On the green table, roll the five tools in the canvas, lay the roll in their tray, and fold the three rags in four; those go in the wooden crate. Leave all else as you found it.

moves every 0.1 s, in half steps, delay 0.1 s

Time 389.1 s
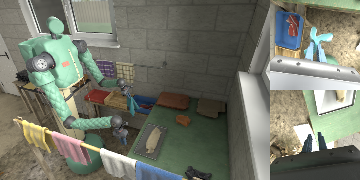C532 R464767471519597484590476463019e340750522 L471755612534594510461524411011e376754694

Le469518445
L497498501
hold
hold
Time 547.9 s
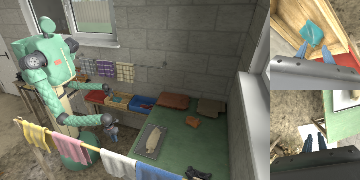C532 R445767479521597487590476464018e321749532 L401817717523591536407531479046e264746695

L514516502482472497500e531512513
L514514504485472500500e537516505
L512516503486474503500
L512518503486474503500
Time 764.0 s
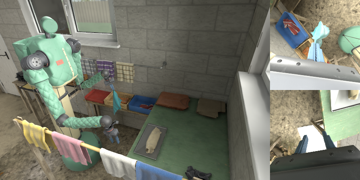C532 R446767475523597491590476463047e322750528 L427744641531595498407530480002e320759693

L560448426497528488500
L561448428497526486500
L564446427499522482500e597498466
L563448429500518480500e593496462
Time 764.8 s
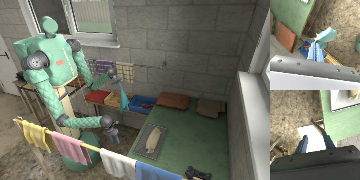C532 R446767475523597491590476463047e322750528 L455723610549586485414550509002e358757681

L569448430500518480500
L569450432500516480500
L569450432502518481500
L574448429502518481500e583470464
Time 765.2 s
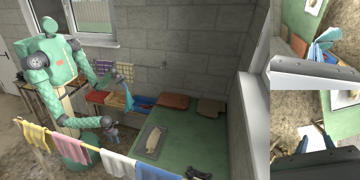C532 R446767475523597491590476463047e322750528 L467715597557580480422560519002e370754676

L570452434501518483500e572470464
L541470461498510488500
L513486486
hold
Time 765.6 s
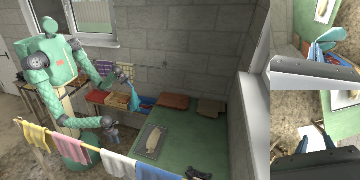C532 R446767475523597491590476463047e322750528 L481706584563573475432568527002e384748670

hold
hold
L499498502
hold
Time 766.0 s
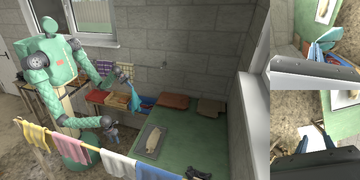C532 R446767475523597491590475463047e322750528 L481706584563573474432568527002e384748670

hold
B502500500
B504500500
B506500500
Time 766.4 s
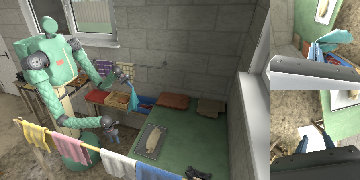C532 R446767475523597491590475463047e322750527 L481706583563573474432568527002e385748670

B509500500
B511500500
B513500500
B515500500
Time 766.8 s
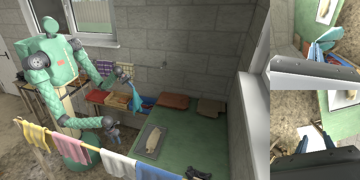C532 R450767473523597491590476463047e327750526 L485706582563573474432568527002e389748668

B518500500
B520500501
B522500501
B523500500
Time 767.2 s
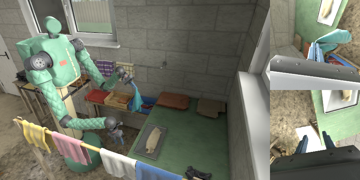C532 R457767471523597491590476463047e334750523 L492706579563573474432568527002e396748665

B525500500
B527500500
B529500500
B530500500
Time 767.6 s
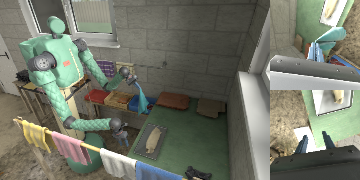C532 R467767467523597491590476463047e344750519 L502706575563573474432568527002e406748661

B532500501
B533500501
B535500500
B536500500
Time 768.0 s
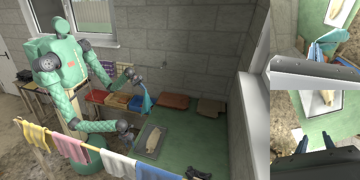C532 R480767462523597491590476463047e357750513 L514706570563573474432568527002e419748656

B537500500
B538500501
B538500501
B539500500
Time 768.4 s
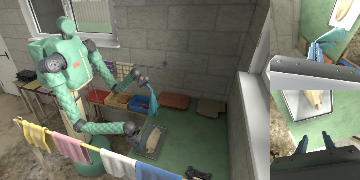C532 R494767456523597491590476464047e372750507 L529706565563573475432568527002e433748650

B539500500
B540500501
B541500501
B541500500
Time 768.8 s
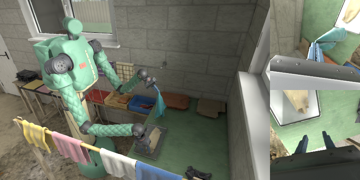C532 R508767451523597491590476464047e383750503 L542706560563573475432568527002e444748646

B540500500
B541500500
B540500501
B540500501
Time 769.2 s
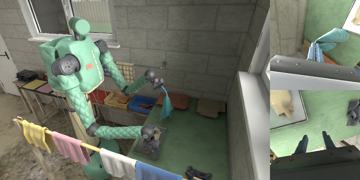C532 R525767444523597491590476464047e403750495 L559706553563573475432568527002e464748638

B538500500
B539500500
B539500500
B537500501
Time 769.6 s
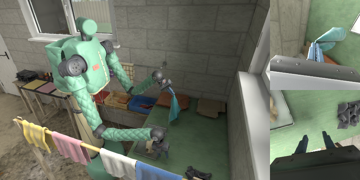C532 R539767439523597491590476464047e414750490 L572706548563573475432568527002e475748633

B536500500
B535500500
B534500500
B532500501
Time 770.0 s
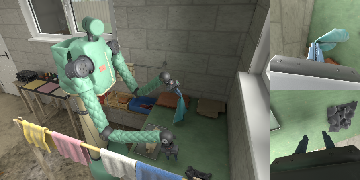C532 R555767432523597491590476464047e431750484 L588706541563573475432568526002e492748627

B531500501
B529500500
B528500500
B526500500
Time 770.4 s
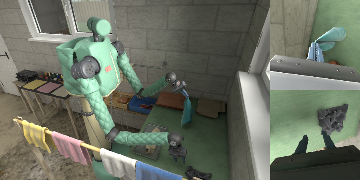C532 R565767428523597491590476464047e440750480 L599706537563573475432568526002e501748623

B524500500
B522500500
B521500501
B519500501
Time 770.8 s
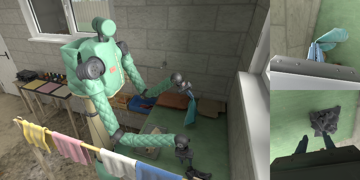C532 R576767424523597491590476464047e452750475 L609706533563573475432568526002e512748619

B516500500
B514500500
B511500500
B510500500
